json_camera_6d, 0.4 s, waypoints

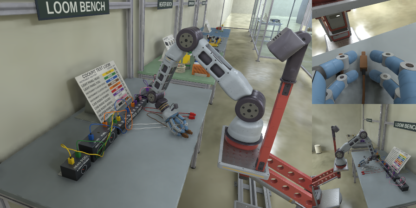R 144 149 1191, 59 78 -23, -67 30 -68, 19, tips 18 -18 146, 18 17 146, -18 16 146, -18 -18 145. Base. Camera 679, 4 -90 -44
{"arm": {"position": [0.144, 0.149, 1.191], "rotation": [0.458, -0.555, -0.694, -0.668, 0.300, -0.681], "gripper": 0.019, "thumb": [0.018, -0.018, 0.146], "index": [0.018, 0.017, 0.146], "middle": [-0.018, 0.016, 0.146], "ring": [-0.018, -0.018, 0.145]}, "base": [0.000, 0.000, 0.000]}

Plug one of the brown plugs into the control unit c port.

{"arm": {"position": [0.147, 0.153, 1.190], "rotation": [0.460, -0.554, -0.694, -0.668, 0.300, -0.682], "gripper": 0.008, "thumb": [0.018, -0.011, 0.147], "index": [0.018, 0.011, 0.147], "middle": [-0.018, 0.011, 0.147], "ring": [-0.018, -0.013, 0.146]}, "base": [0.000, 0.000, 0.000]}
